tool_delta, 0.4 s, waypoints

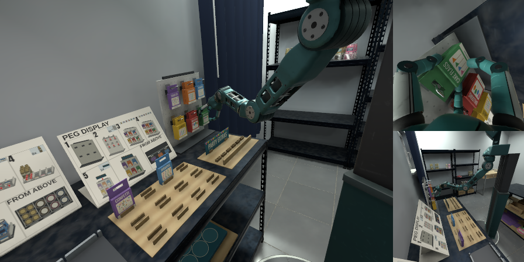R 31 336 1077, -49 78 38, -22 32 -92, 64, tips 0 -46 152, 24 14 150, -41 23 152. Base. Camera 462, -4 37 93, 99 11 0

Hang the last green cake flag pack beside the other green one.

R500500500500501501505t500498500i503502500m498502500 B500500500
